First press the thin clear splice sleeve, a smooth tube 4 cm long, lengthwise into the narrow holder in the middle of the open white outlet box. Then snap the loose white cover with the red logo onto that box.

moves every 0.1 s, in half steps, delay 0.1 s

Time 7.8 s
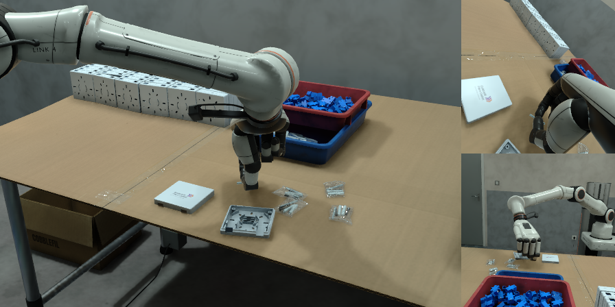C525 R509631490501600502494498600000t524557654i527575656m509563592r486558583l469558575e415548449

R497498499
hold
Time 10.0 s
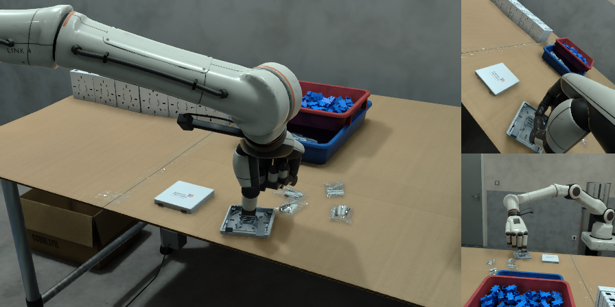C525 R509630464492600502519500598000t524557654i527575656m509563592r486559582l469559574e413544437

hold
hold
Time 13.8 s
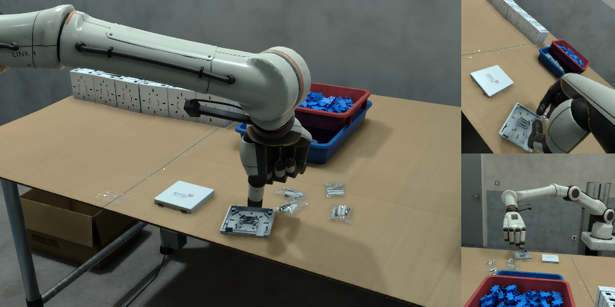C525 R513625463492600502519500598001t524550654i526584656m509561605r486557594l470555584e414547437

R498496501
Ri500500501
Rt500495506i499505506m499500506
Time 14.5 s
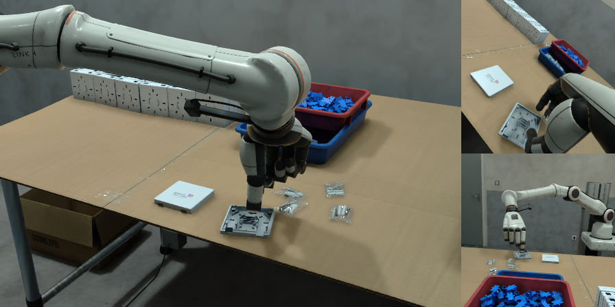C525 R513625463492600502519500598042t524527673i524614677m507567640r486557594l470555584e414547437

Rt497477498i507511499m503545509
Rt497489497i505505499m503521500
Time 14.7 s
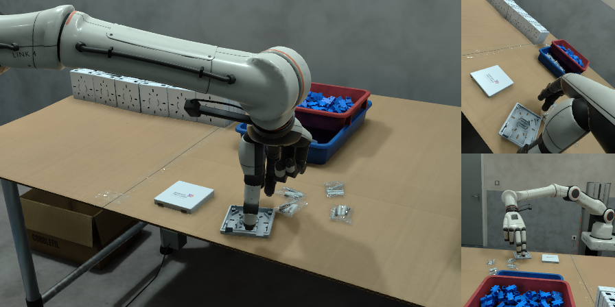C525 R513625463492600502519500598119t524496678i529644678m506628678r486557594l470555584e414547437

hold
hold
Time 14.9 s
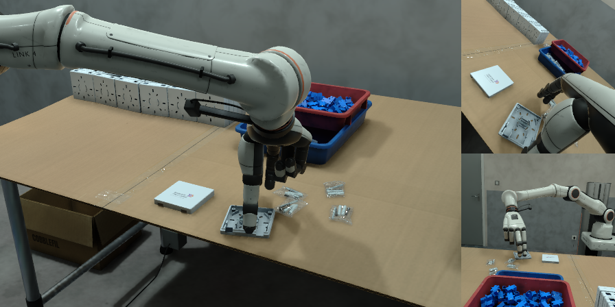C525 R513625463492600502519500598136t522487676i533647678m509643678r486557594l470555584e414547437

R488496506499504498500t500507502i500498501m500497500
R474492515501506497500t500513502i500492501m500491500
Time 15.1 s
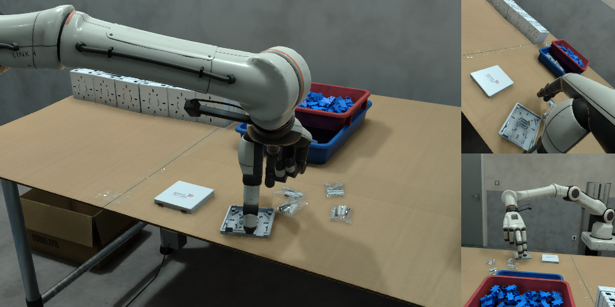C525 R513625463492600502519500598136t521485675i533647678m509649678r486557594l470555584e414547437

R458486528500510496500t500516501i500488500m500488500
R448486534498514496500t500511500i500490500m500488500
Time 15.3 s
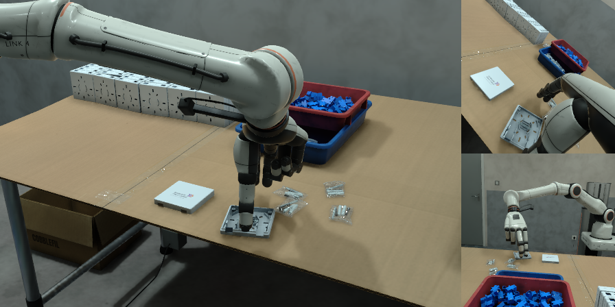C525 R510624465493600502521499598130t521492677i533643679m509644678r486557594l470555584e411541438

R438486541498516496500t500503500i500491500m500489500
R427490546500518496500t500502500i500496500m500495500
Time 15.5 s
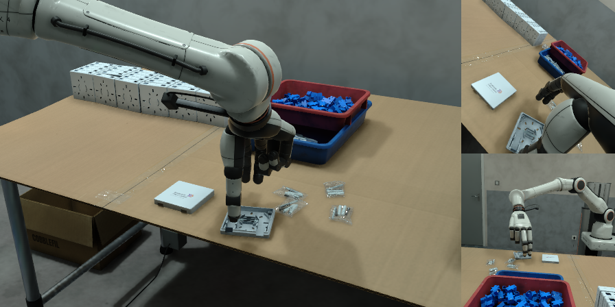C525 R505623469494600502527500596112t521502677i533634678m509636678r486557594l470555584e405531440

R423492551499518494500i500497500m500497500
R419494553497520495500t500503500i500502500
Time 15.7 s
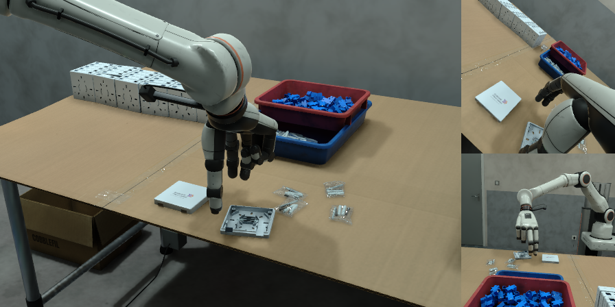C525 R498622474496600502534500594107t521502677i533630679m509631678r486557594l470555584e397521442

R419500553498520496500t500508501i500498500m500495500r500500497l500500498
R429508545498516496500t500500499i500501500m500499500r499500500l500500501
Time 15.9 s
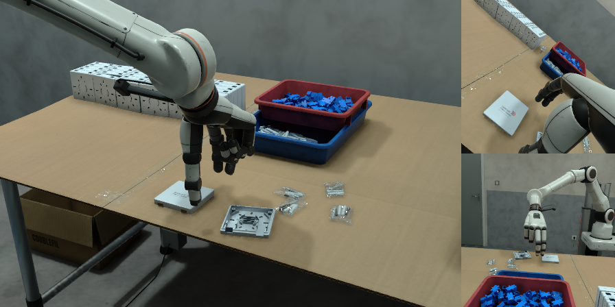C525 R489622479499600501541500591105t521504677i533630679m509630678r486557594l470555584e388513445

R452512529499510498500t500504500i500498500m500497500r500500499l500500499
R471512517500506500500t500496500m500502500r500500501l500500501
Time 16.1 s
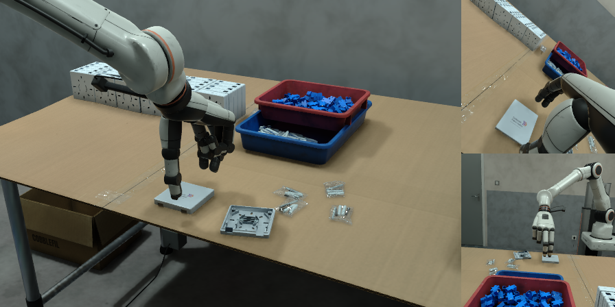C525 R482623484500600500547500588099t521508677i533629679m509627678r486557592l470555584e380508447

R488510508t500497500
R496506502r500500501
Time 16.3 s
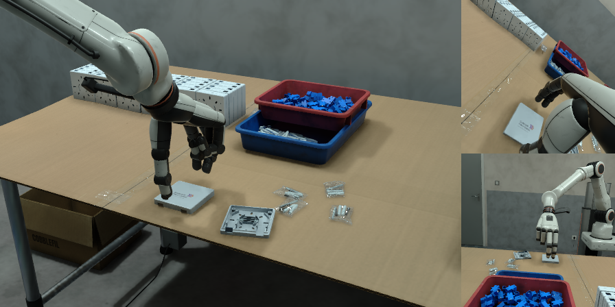C525 R478624486501600500550500587100t521507677i533629679m509627678r486557593l470555584e378506448

R499502498
hold
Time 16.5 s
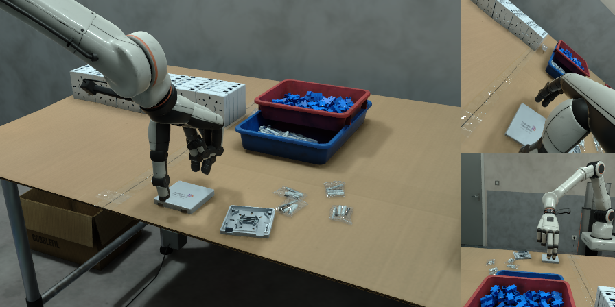C525 R478625487500600500550500587103t521504677i533629679m509629678r486557594l469555584e378506448

hold
R500512500
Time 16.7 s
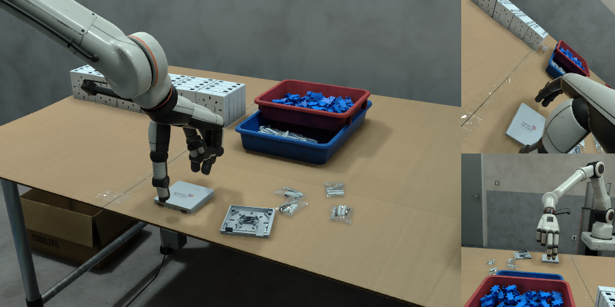C525 R478625487500600500549500587104t521504677i533629679m509629678r486557594l469555585e378506448

R500524500502500499500
R497528499
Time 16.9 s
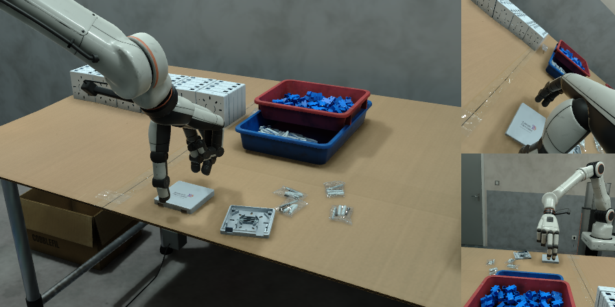C525 R478626487500600500549500587104t521504677i533629679m509629678r486557594l469555585e379507448

R497522499501500497500
R497518499
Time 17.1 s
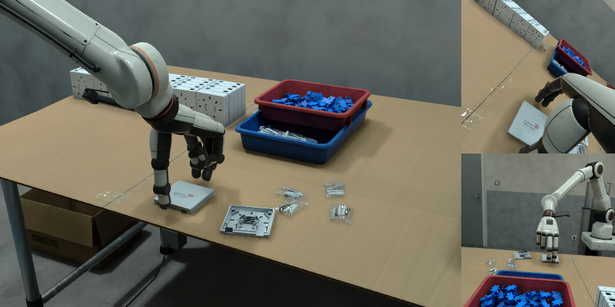C525 R478629487500600501549499587104t521504677i533629679m509629678r486557594l469555585e380508448

R497512499
R498506501
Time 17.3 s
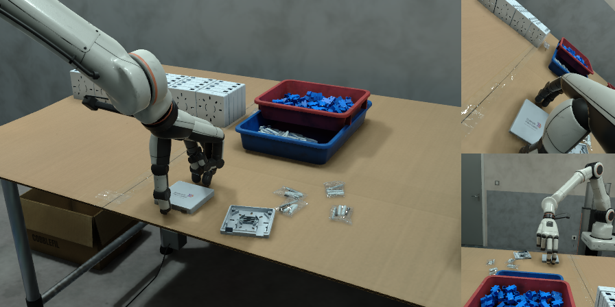C525 R478632487501600501549499587104t521504677i533629679m509629678r486557594l469555585e381508448

R498504501
hold
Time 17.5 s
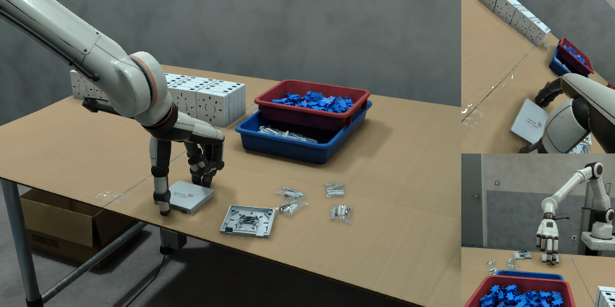C525 R478632487501600501549499587104t521504677i533629679m509629678r486557594l469555585e381508448

Ri500500499
Rt500506500i500497499m500494500
Rt500512500i500491500m500489500
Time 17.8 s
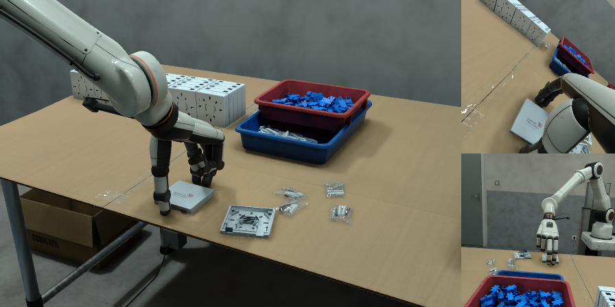C525 R478632487501600500549499587104t521503677i533628678m509629678r486557594l469555585e381508448

Rt500513500i500487500m500488500
Rt500513500i500488500m500488500
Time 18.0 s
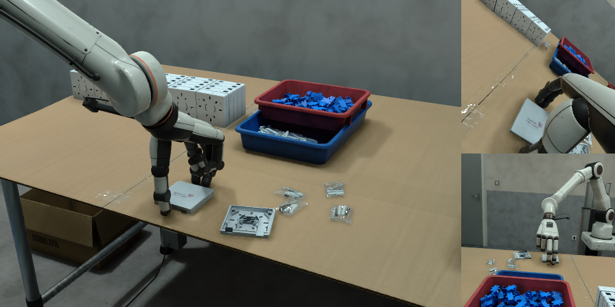C525 R478632486501600500549499587097t521505676i533624678m509624678r486557594l469555585e381508448

Rt500512500i500495500m500495500
Rt500501500i501500500m500500499
